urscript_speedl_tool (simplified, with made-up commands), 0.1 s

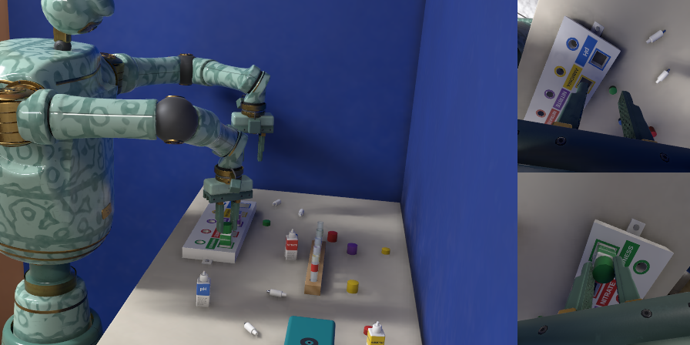R -44 652 1559, 0 100 0, -90 0 -44, 25. L 7 555 1831, 0 100 0, 99 0 16, 40. Base. Camera 731, 2 31 95, 100 -5 0

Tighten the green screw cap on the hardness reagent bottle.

right: speedl(in_tool([0.000, 0.000, 0.000, 0.00, 0.00, 0.00]), a=5)
right: rq_move(255)
left: speedl(in_tool([0.000, 0.000, 0.000, 0.00, 0.00, 0.00]), a=5)
left: rq_move(162)
set_base([0.000, 0.000, 0.00])
